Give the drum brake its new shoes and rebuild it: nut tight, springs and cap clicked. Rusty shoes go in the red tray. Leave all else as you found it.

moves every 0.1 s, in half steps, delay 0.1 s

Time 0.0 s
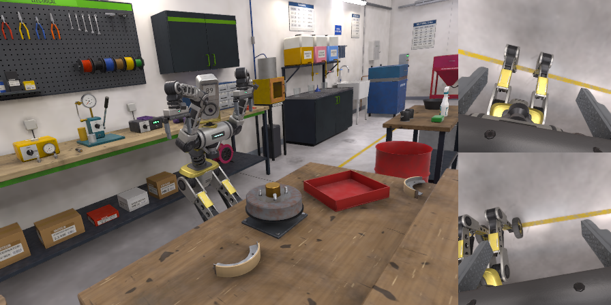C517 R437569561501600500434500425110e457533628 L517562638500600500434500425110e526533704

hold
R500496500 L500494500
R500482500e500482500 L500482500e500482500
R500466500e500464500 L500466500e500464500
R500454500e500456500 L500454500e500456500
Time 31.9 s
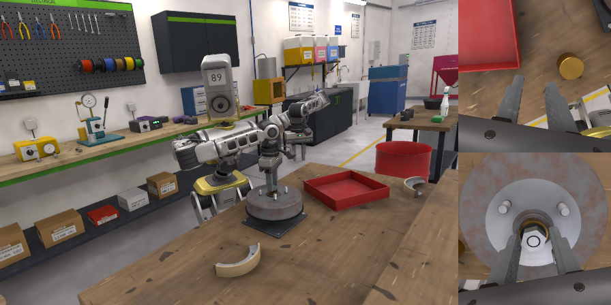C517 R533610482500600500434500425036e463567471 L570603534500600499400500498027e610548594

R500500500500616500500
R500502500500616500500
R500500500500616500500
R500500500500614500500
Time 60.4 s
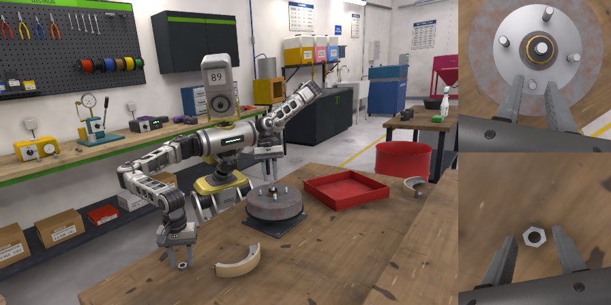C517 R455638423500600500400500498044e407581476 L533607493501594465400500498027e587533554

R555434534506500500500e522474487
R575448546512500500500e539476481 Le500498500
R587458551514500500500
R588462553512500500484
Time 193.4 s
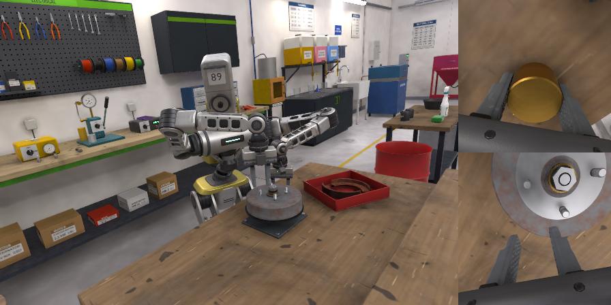C517 R518600463500600501600500508038e448540478 L549642535500600500403500525053e611566565

R436514420e456516491 L498474498
R440512424498500500500 L494456486500492500500
R446508434 L491440470500482500500e486460490
R459506453 L487428452500472500500e479452479
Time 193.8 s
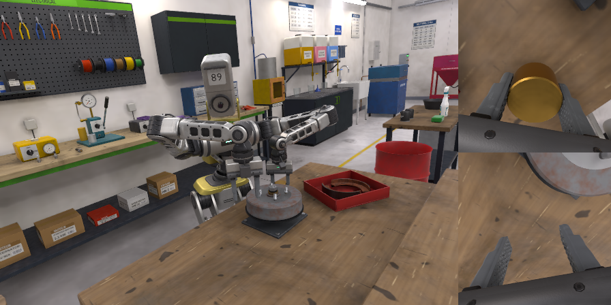C517 R505602447500600500600500508060e439544475 L547632532500600500402500518053e609560565

R477504469 L482422437500466500500e471452469
R490502486 L480420431500462500500
L478424427500458500500
L476436419500454500500
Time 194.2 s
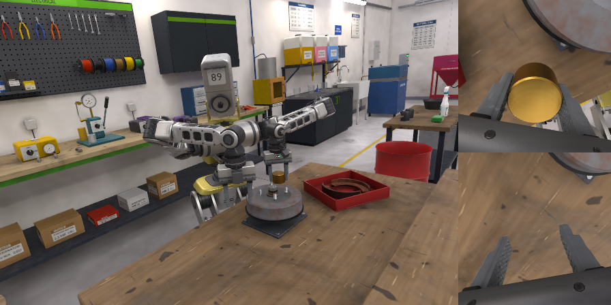C517 R502603443500600500600500508060e438545475 L543615517500600501401500489053e602550557

L475450411500452500500
L473464405498448500500
R500500500 L471476403498446500500e440480444
L473486405498446500500e438486446
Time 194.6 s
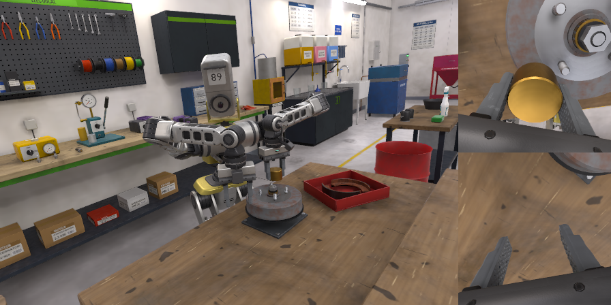C517 R502603443500600500600500508060e438545475 L537606497500600501412500452053e590545545

L477492411498450500500e441494450
L484498436498464498500
L489500460498478500500
L497500482498490500500
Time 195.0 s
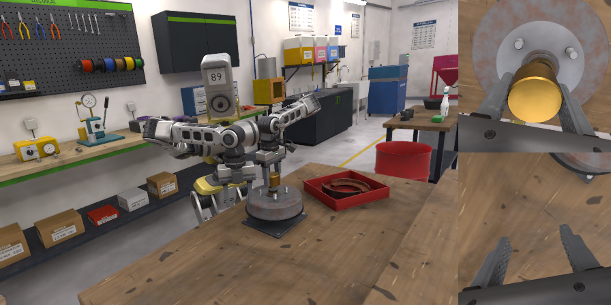C517 R502603443500600500600500508060e438545475 L533605482500600500429500429053e580545537

hold
hold
hold
L502508500498500502500
L502516502496500506500
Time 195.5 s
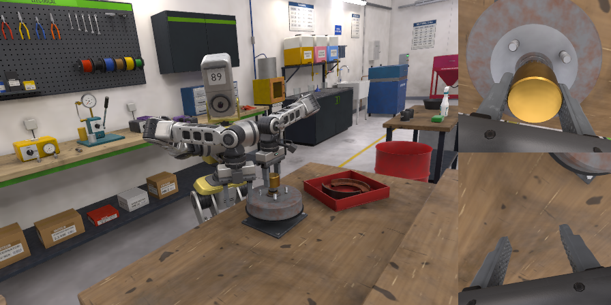C517 R502603443500600500600500508060e438545475 L533605482500600500430500429053e581545537

L502524502494500508500
L504526502492500508500
L504524502494500508500
L502520502496500506500
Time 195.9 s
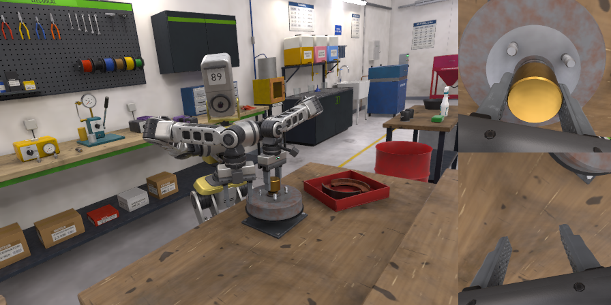C517 R502603443500600500600500508060e438545475 L534610482495600495430492429053e585548539

L500514502
L500508500498500502500
L498502498
L496500496500500500500
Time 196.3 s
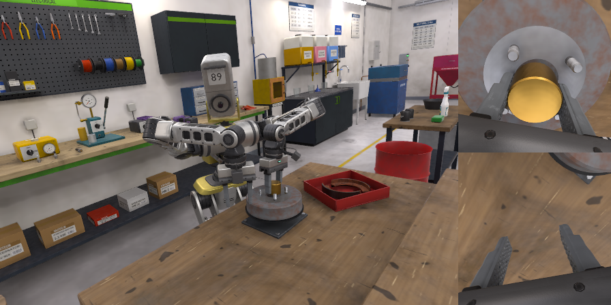C517 R502603443500600500600500508060e438545475 L534613482492599493431489429053e587549539

L494500494
L494500494
L494502494502500496500
L494502494506500494500
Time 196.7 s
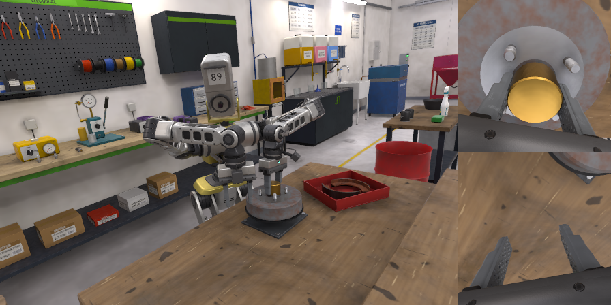C517 R502603443500600500600500508060e438545475 L533613482493600494430491429053e585549537

L494504496506500492500
L496506496506500494500
L498506498504500496500
L500508500
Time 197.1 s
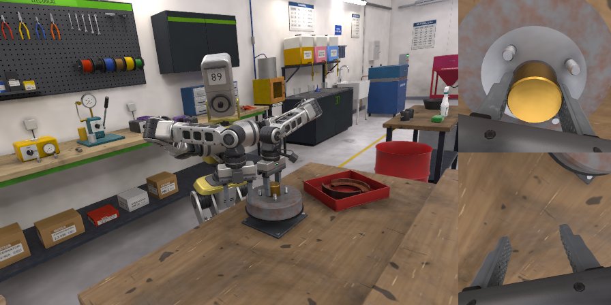C517 R502603443500600500600500508060e438545475 L533614482499600500430500428053e581549535

L500510500500500500500
L502516502
L502522502
L502526502
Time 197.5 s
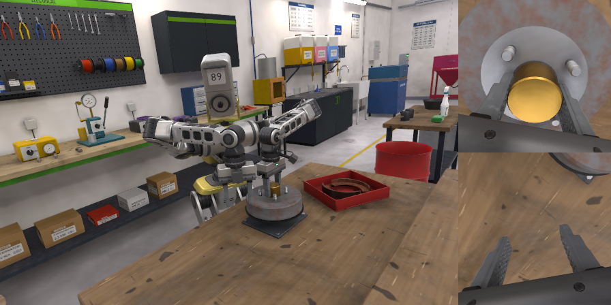C517 R502603443500600500600500508060e438545475 L533615482500600500430500428053e581550535

hold
hold
L502518502
L502514502
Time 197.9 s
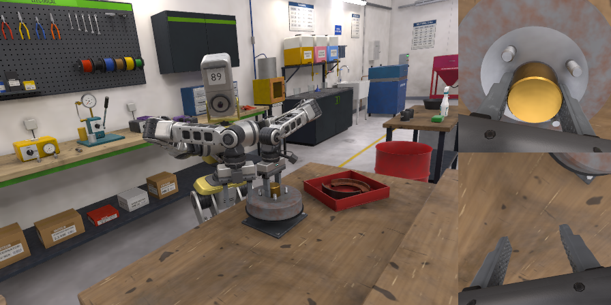C517 R502603443500600500600500508060e438545475 L533615482500600500430500428053e581550535

L502508502e498496502
L502502502
hold
hold
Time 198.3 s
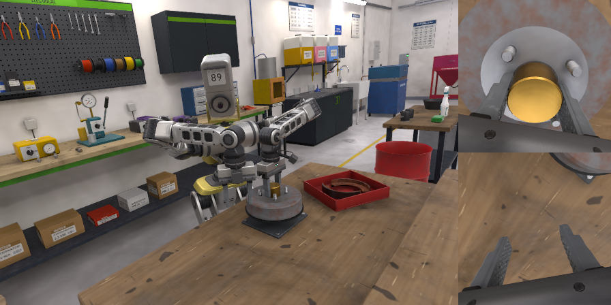C517 R502603443500600500600500508060e438545475 L533615482500600500430500428053e581549535

L502502502500500500517
hold
hold
hold
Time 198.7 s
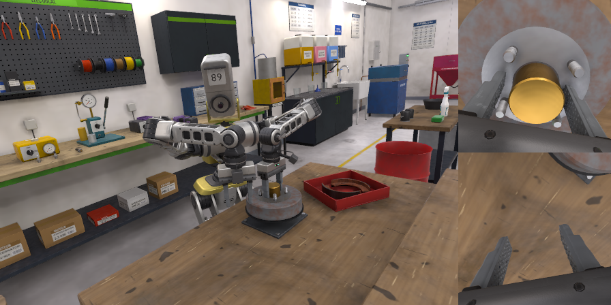C517 R502603443500600500600500508060e438545475 L534615482500600500430500428070e581549535

L500492500
L500482500
L500462500
L500436500
L508422506
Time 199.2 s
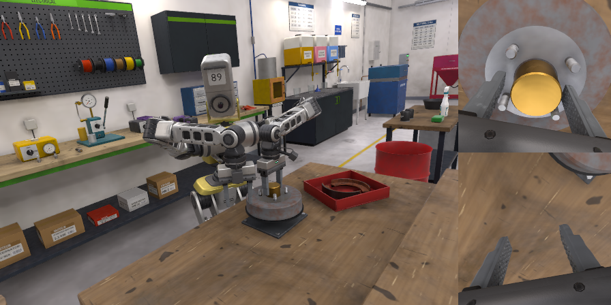C517 R502603443500600500600500508060e438545475 L534609482500600500430500428070e581546537

L525420521
L547440537e533470547
L564472554
L574498562
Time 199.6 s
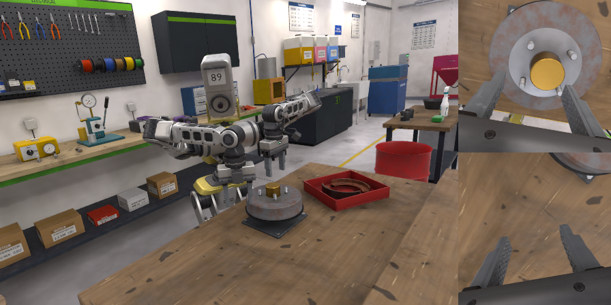C517 R502603443500600500600500508060e438545475 L541594488500600499430499428070e588540547

L578512564502500500500
L576520562e560516570
L574526562e554520574
L570528560e548526571
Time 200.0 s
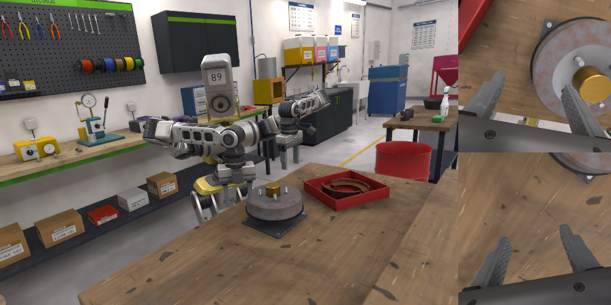C517 R502603443500600500600500508060e438545475 L557597502499600500430500428070e602544563

L566528554e542528569
L553522544
L535514529
L518508515
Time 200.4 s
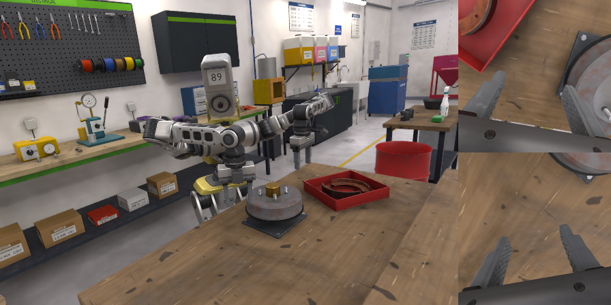C517 R502603443500600500600500508060e438545475 L570602513499600500430500428070e609550575

hold
hold
L500500500
hold
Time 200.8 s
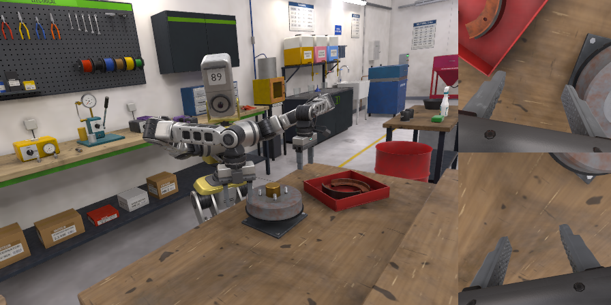C517 R502603443500600500600500508060e438545475 L572603514500600500430500428070e609550576

hold
hold
hold
hold
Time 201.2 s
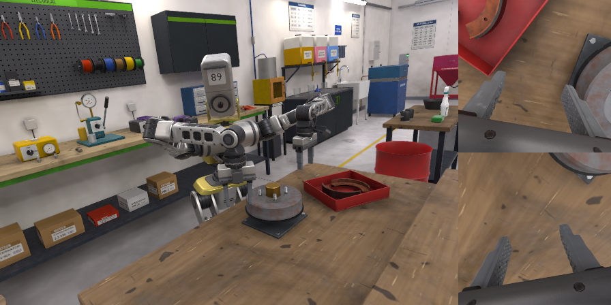C517 R502603443500600500600500508060e438545475 L572603514500600500430500428070e609550576

hold
hold
hold
hold
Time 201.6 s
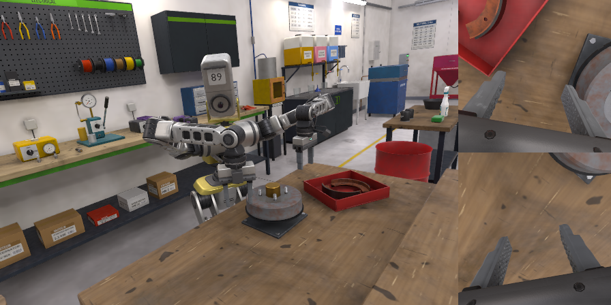C517 R502603443500600500600500508060e438545475 L572603514500600500430500428070e609550576

done
